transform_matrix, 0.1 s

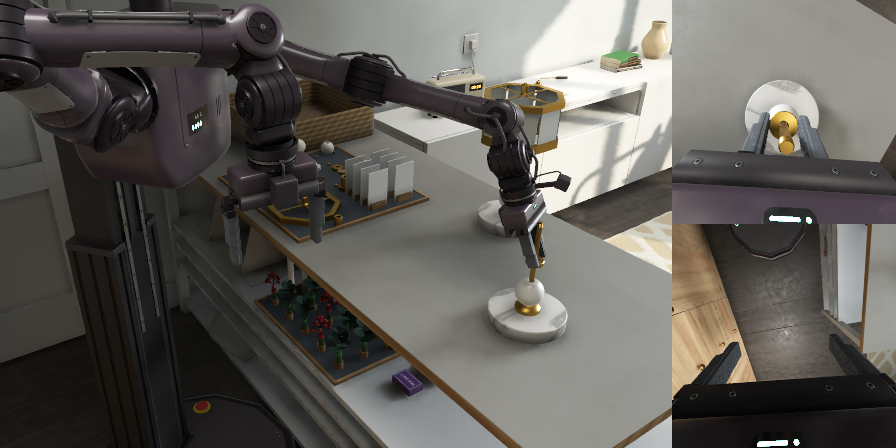R 381 -279 1122, 0 0 -100, 69 72 0, 110. L 732 179 896, 36 -9 -93, -25 -97 -1, 35. Base. Camera 709 -1024 1594, -27 83 -48, 95 31 -1
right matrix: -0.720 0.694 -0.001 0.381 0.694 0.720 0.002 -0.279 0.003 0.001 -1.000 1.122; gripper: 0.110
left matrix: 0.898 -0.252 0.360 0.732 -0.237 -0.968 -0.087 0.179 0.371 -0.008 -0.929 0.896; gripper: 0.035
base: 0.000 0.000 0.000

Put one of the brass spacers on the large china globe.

right matrix: -0.720 0.694 -0.004 0.380 0.694 0.720 0.002 -0.279 0.004 -0.001 -1.000 1.122
left matrix: 0.901 -0.252 0.354 0.731 -0.237 -0.968 -0.084 0.179 0.364 -0.008 -0.931 0.871; gripper: 0.001
